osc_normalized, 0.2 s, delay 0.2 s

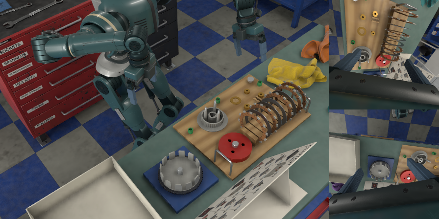R 360 -389 1187, 0 0 -100, 0 100 0, 110. L 593 -14 1144, 31 -18 -93, 89 -30 35, 110. Base. Camera 900 -1057 2032, -38 55 -74, 86 51 -6

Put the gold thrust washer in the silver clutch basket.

[0.000, 0.000, 0.000, 0.000, 0.000, 0.000, -1.00, -0.043, 0.000, -0.049, -0.012, 0.138, 0.283, -1.00, 0.000, 0.000, 0.000]
